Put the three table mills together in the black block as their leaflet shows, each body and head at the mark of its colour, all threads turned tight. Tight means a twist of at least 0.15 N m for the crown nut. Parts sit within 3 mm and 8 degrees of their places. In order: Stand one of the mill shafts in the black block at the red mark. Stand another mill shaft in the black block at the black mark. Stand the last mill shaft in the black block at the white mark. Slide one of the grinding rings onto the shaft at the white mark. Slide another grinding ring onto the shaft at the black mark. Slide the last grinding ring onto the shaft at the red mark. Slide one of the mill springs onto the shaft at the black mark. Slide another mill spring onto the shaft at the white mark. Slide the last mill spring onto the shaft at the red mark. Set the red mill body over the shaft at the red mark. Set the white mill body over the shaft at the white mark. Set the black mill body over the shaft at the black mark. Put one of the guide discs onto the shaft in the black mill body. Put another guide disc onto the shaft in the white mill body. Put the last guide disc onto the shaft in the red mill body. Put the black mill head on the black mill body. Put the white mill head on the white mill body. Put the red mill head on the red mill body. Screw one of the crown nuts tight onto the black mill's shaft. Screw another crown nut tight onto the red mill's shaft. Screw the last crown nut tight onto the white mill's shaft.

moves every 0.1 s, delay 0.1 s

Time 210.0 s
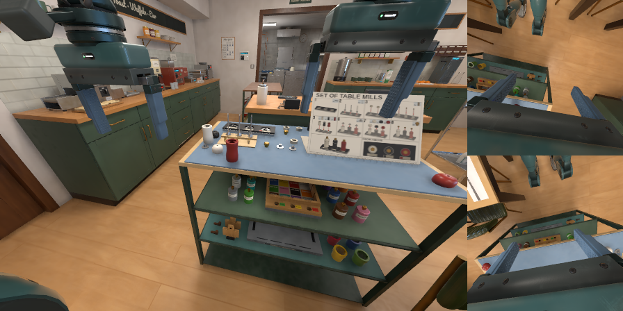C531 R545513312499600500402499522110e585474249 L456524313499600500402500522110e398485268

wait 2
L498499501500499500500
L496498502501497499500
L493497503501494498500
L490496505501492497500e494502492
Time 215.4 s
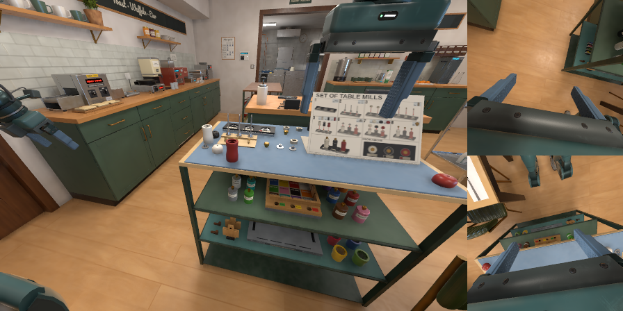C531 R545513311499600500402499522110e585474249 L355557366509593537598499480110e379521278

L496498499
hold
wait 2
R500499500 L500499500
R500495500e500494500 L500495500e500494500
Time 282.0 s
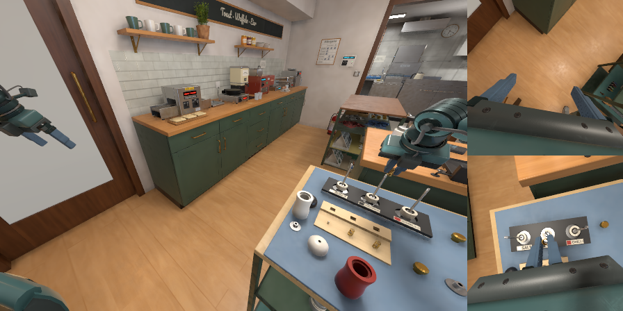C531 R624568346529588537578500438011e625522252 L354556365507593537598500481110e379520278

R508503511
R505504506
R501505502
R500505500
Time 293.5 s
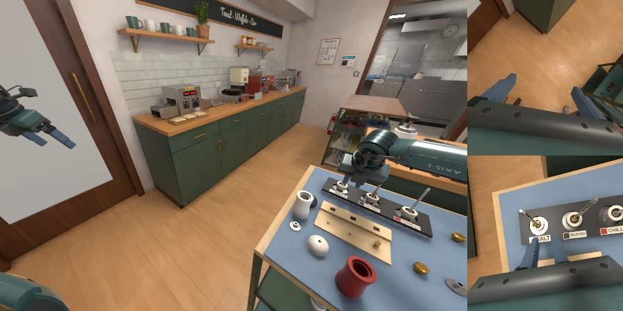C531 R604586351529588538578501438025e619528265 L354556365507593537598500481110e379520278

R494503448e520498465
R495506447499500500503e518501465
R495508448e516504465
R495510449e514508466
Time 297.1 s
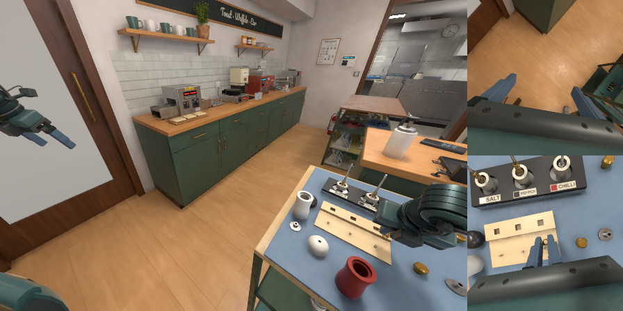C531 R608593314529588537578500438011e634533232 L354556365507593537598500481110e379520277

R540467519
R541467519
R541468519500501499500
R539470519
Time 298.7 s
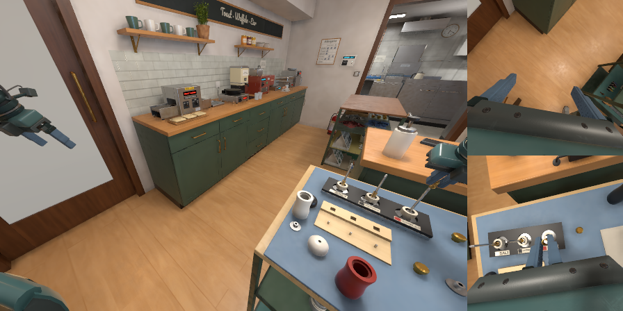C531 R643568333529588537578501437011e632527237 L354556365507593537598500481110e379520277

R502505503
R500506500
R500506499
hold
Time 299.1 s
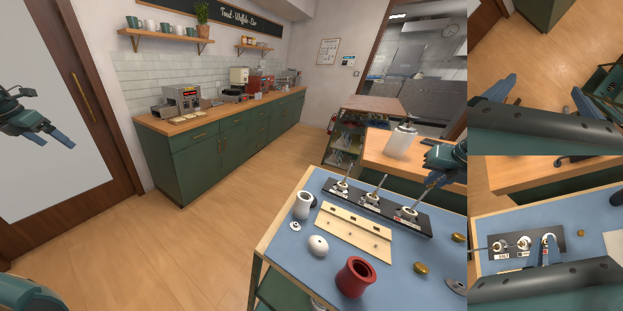C531 R644570334529588537578501437011e632527238 L354556365507593537598500481110e379520278

R500501500
hold
hold
R500508500e500499499
R500516500
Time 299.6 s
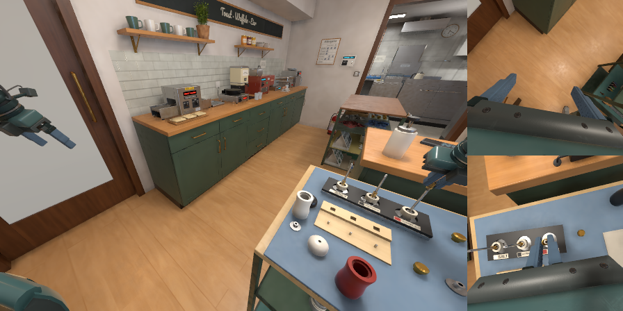C531 R644571334529588537578501437011e632527238 L354556365507593537598500481110e379520278

R500524500
R500529500
R500531500
R500531500
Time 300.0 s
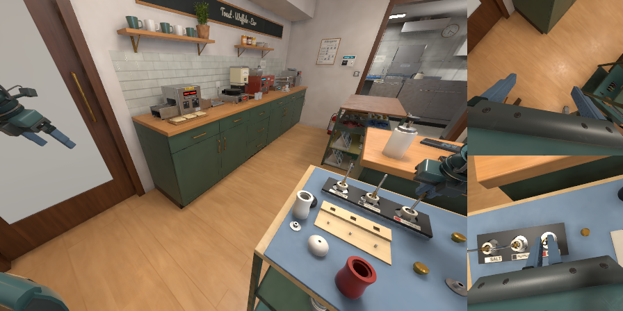C531 R644581334529588537578501437011e632529238 L354556365507593537598500481110e379520278

R500528499
R500524500
R500517500
R499511500
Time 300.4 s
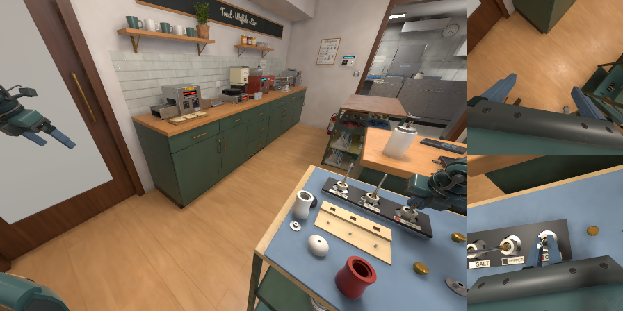C531 R644593334529588537578500437011e632533239 L354556365507593537598500481110e379520278

hold
R500501500
hold
hold
R500500500500499500514
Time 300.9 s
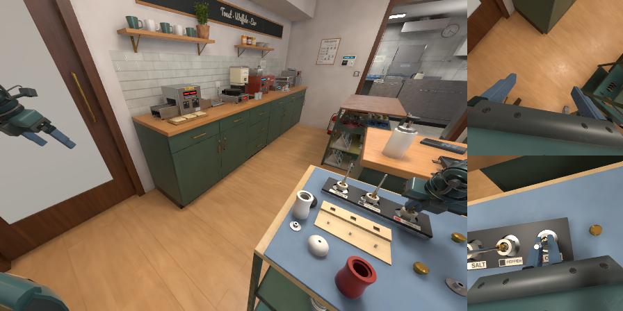C531 R644595334529588537578501437011e632534239 L354556365507593537598500481110e379520278

hold
hold
hold
R498496498
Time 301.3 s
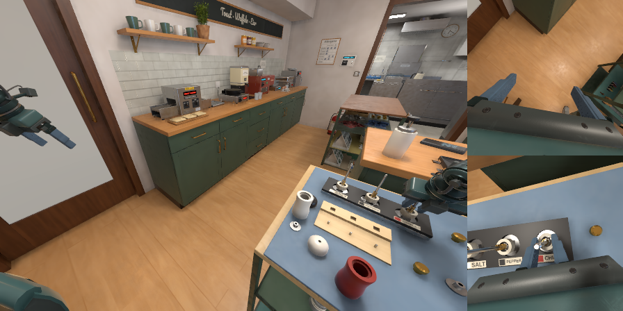C531 R644595334529588538578501438025e632534239 L354556365507593537598500481110e379520278

R494488494
R484482487499501501504
R471479478498501502500e503492484
R461481473497500503510e503493483
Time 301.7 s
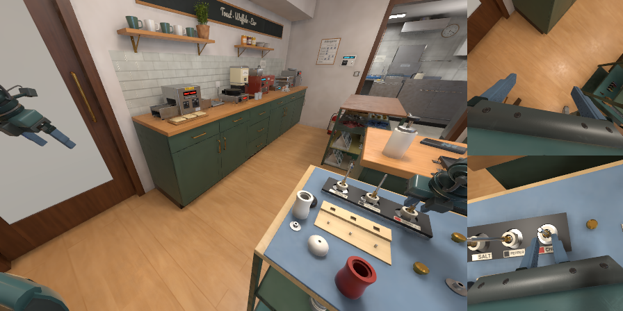C531 R639589330529588537578501437029e633533236 L354556365507593537598500481110e379520278

R456486471496500503500e502495487
R453491471495500504506e501496492
R452494471494500504500
R451496471494500504506
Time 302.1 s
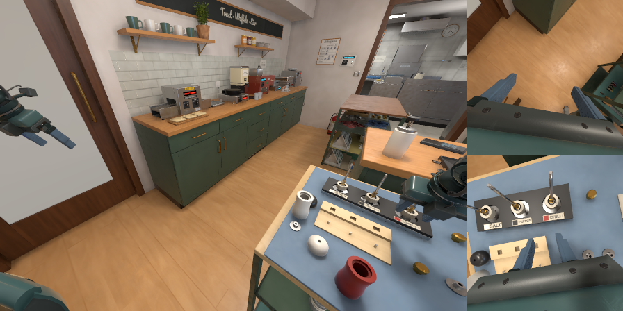C531 R620583318524592532578501438042e634531230 L354556365507593537598500481110e379520278

R451498471494500504500
R451499471494500504506
R450499471494500504500
R450499471495500504507e496489512
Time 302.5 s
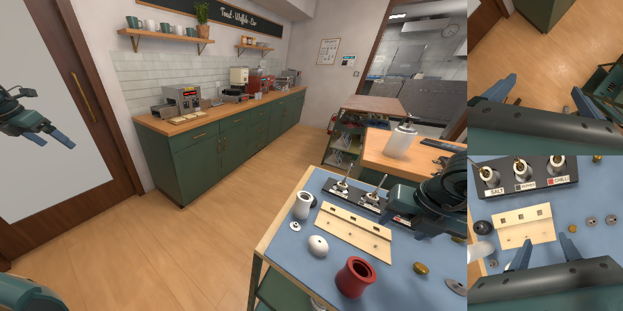C531 R599582306520595525578500438054e634529231 L354556365507593537598500481110e379520277

R450498472495500505500
R451498472494500505506
R451499472494500504500
R458500475495500503500
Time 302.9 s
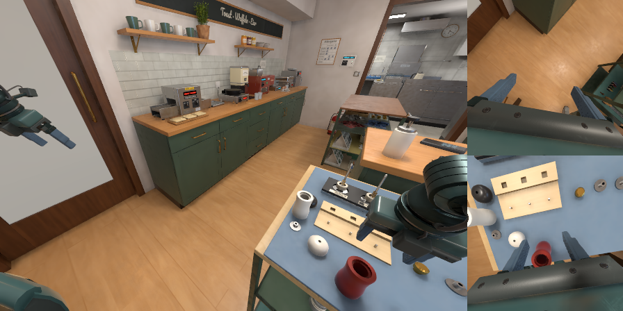C531 R579581294514597518578500438067e632525238 L354556365507593537598500481110e379520278

R468500481496500503503
R481500488497500502500
R492500495
hold
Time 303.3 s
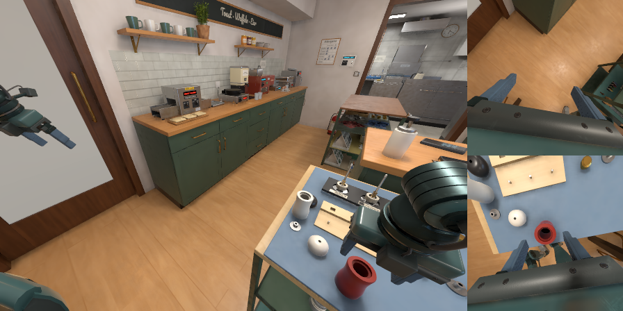C531 R567581287511598514578500438070e628522246 L354556365507593537598500481110e379520277

hold
R502508502
R504515504
R504521504
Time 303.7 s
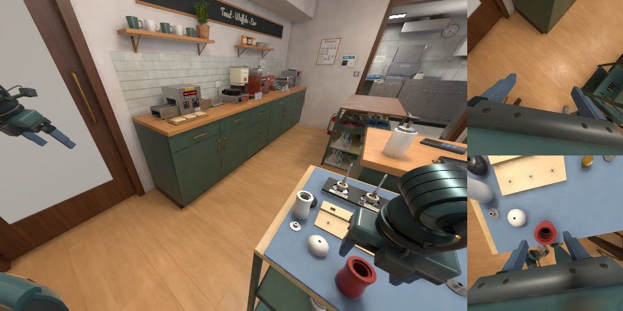C531 R567583288511598513578500438070e628522246 L354556365507593537598500481110e380520278

R502522502
R501519501e501505502
R500513500
hold
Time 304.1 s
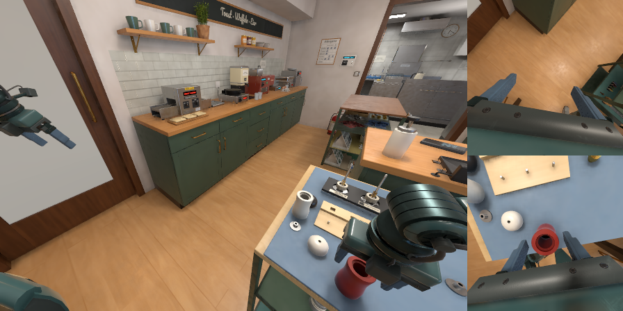C531 R568592289511598513578500438070e628526247 L354556365507593537598500481110e379520277

hold
R500500500
R500500500500500501460
R500500500500500501460
R500500500500500500460
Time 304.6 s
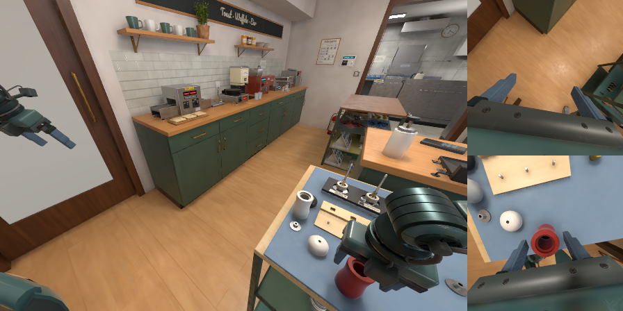C531 R568592289511599513578500438070e628526247 L354556365507593537598500481110e379520277

R500500500500500500460
R500500500500500500460
R500500500500500500490
R500500500500500500490
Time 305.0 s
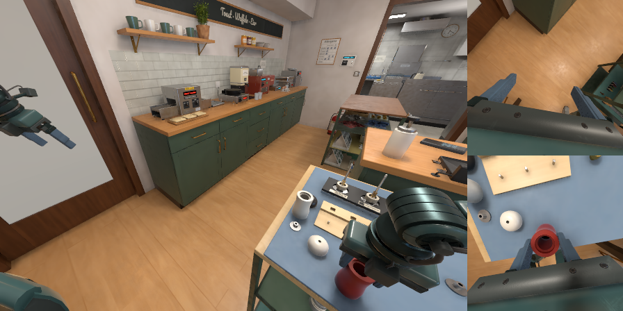C531 R568592289511599514578500438049e629526247 L354556365507593537598500481110e379520278

R500500500500500500490
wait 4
R501491501
R505480503
R516471510
R528467516
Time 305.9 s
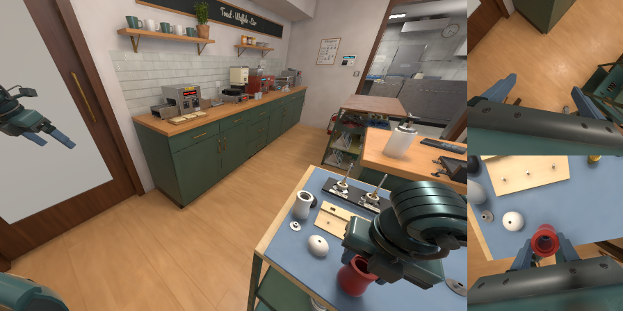C531 R569588289510599514578500438049e629525246 L354556365507593537598500481110e379520277

R537469520
R541473522
R543477524500500499500
R544479525e501497492
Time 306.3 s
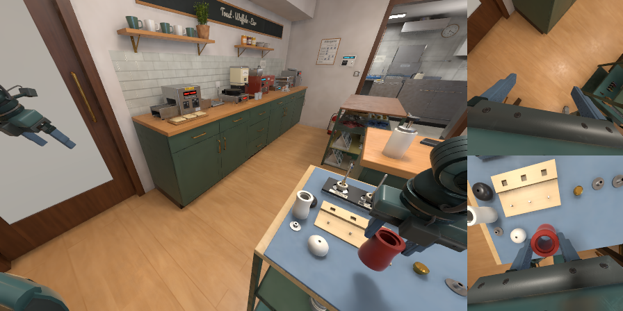C531 R583576297510599513578501438049e632524237 L354556365507593537598500481110e379520278

R545481525
R546482525
R546482525
R546482525
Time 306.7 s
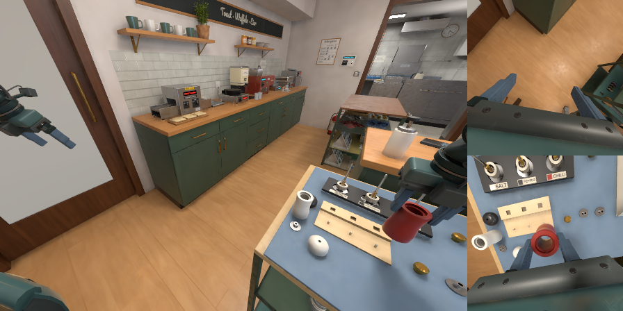C531 R603567307510599513578500438049e632524234 L354556365507593537598500481110e379520278

R546483526
R545483526
R545483525
R543484524e491489519
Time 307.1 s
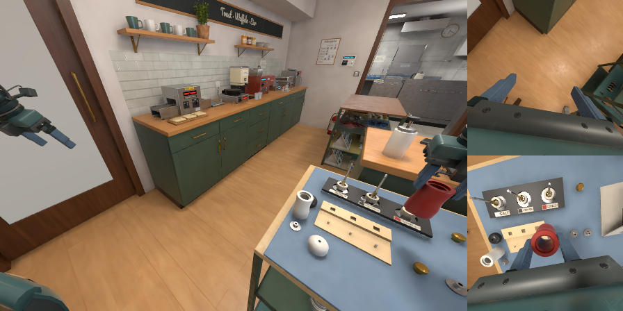C531 R622560318510599513578500438049e631522239 L354556365507593537598500481110e379520277

R534487519
R523490514
R512495508
R504499503
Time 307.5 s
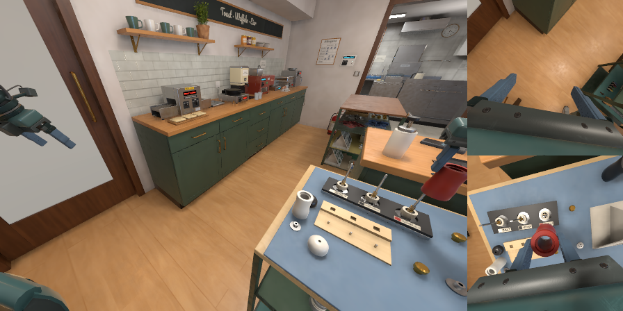C531 R637554326510599513578500438049e627519246 L354556365507593537598500481110e379520277

hold
hold
R505500507
R510501514
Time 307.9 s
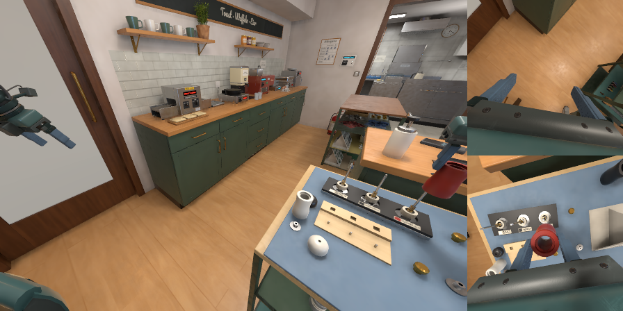C531 R638554326511599514578500438049e627519246 L354556365507593537598500481110e379520278

R512502517
R511503516
R507508510500500500500
R503516503
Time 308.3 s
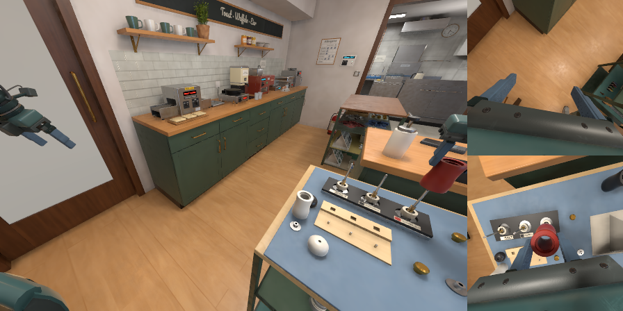C531 R642555333510599513578500438049e624518253 L354556365507593537598500481110e379520277

R501528500
R500537499
R500539499501500502500
R501535498502500503500
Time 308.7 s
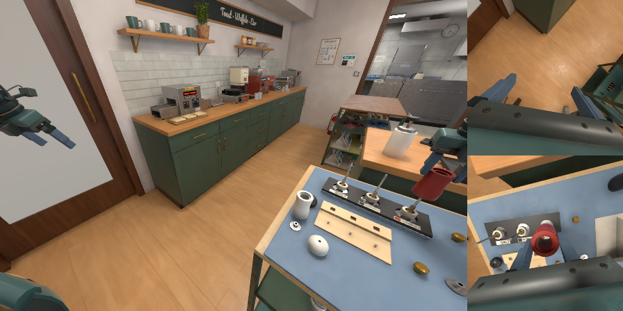C531 R643566334510599513578500438049e625523253 L354556365507593537598500481110e379520278

R502528498503500504500
R502520498503500504500
R501510499
hold
